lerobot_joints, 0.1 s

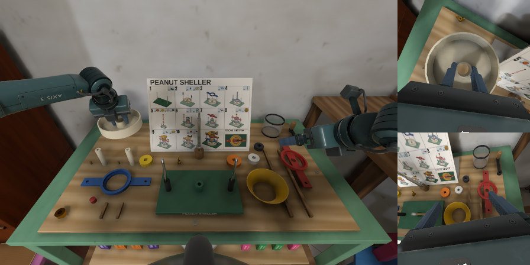R joints 94 81 -94 132 -120 58 49, 461 -285 235, 67 13 -73, 19 -98 0, 110. L joints 97 42 -106 78 -103 65 54, 631 294 170, 40 10 -91, 23 -97 0, 33. Torso joints 372. Base. Head 0 40. Camera 114 0 549, 77 0 -64, 0 -100 0
{"right_j1.pos": 93.6, "right_j2.pos": 81.1, "right_j3.pos": -93.6, "right_j4.pos": 132.1, "right_j5.pos": -120.5, "right_j6.pos": 58.3, "right_j7.pos": 49.3, "right_grip.pos": 100, "left_j1.pos": 96.6, "left_j2.pos": 42.2, "left_j3.pos": -105.8, "left_j4.pos": 77.9, "left_j5.pos": -103.0, "left_j6.pos": 64.5, "left_j7.pos": 54.1, "left_grip.pos": 30, "t1.pos": 371.7, "forward.pos": 0.0, "left.pos": 0.0, "turn_left.pos": 0.0, "pan.pos": 0.0, "tilt.pos": 40.0}

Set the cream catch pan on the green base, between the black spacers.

{"right_j1.pos": 93.6, "right_j2.pos": 81.1, "right_j3.pos": -93.6, "right_j4.pos": 132.1, "right_j5.pos": -120.5, "right_j6.pos": 58.4, "right_j7.pos": 49.3, "right_grip.pos": 100, "left_j1.pos": 98.7, "left_j2.pos": 42.2, "left_j3.pos": -105.0, "left_j4.pos": 85.8, "left_j5.pos": -103.2, "left_j6.pos": 67.4, "left_j7.pos": 56.8, "left_grip.pos": 28, "t1.pos": 371.6, "forward.pos": -0.2, "left.pos": 0.0, "turn_left.pos": 0.0, "pan.pos": 0.1, "tilt.pos": 40.1}
